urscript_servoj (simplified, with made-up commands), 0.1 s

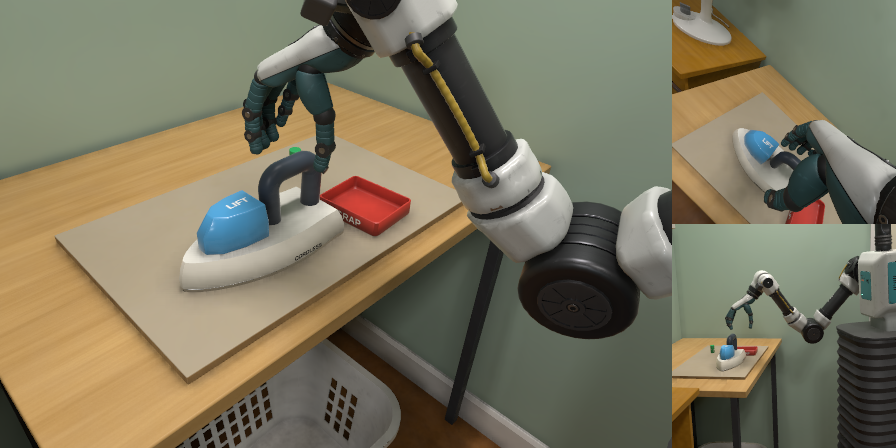R joints 35 11 113 8 -108 14, 532 -284 181, 0 7 -100, 98 -18 -1, 68, tips 15 7 125, 21 89 126, 4 92 125, -12 91 122, -27 91 108. Torso joints 315. Base. Camera 313 171 431, 28 -78 -56, -93 -36 4
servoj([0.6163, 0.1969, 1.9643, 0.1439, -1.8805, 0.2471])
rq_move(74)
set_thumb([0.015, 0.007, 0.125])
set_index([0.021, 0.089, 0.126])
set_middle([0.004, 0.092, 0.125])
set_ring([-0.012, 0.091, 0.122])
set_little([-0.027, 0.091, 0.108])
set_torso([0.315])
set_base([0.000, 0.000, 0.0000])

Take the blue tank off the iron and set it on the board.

servoj([0.6752, 0.1172, 1.7581, 0.0237, -1.7304, 0.2663])
rq_move(113)
set_thumb([0.015, 0.008, 0.125])
set_index([0.021, 0.090, 0.126])
set_middle([0.004, 0.091, 0.125])
set_ring([-0.012, 0.090, 0.122])
set_little([-0.027, 0.091, 0.109])
set_base([0.000, 0.000, -0.0001])
